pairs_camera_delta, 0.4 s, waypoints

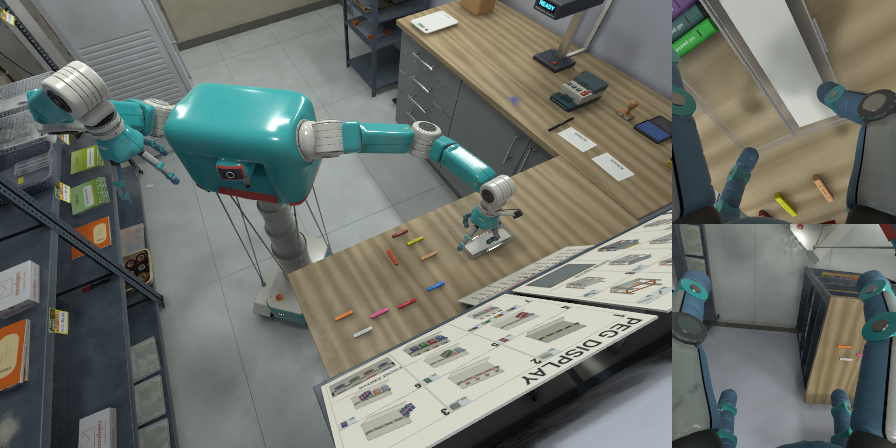R -417 -107 749, 8 55 83, 96 17 -21, 126, tips 0 -73 123, 72 0 123, 0 72 123, -72 0 123. L 459 29 1103, 9 56 82, 64 60 -48, 68, tips 0 41 123, 94 0 111, 0 -41 123, -95 0 109. Base. Camera 1027, -8 -56 -83

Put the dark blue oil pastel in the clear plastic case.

R: position x=+0 y=+0 z=+0 | L: position x=-111 y=+93 z=-54 rotation rx=-2.0 ry=-14.8 rz=-20.6 grip=+1 thumb thumb_x=+0 thumb_y=+0 thumb_z=+0 index index_x=+2 index_y=+0 index_z=-2 middle middle_x=+0 middle_y=+0 middle_z=+0 ring ring_x=+0 ring_y=+0 ring_z=+0 | base forward=+0 left=+0 turn_left=+0.0
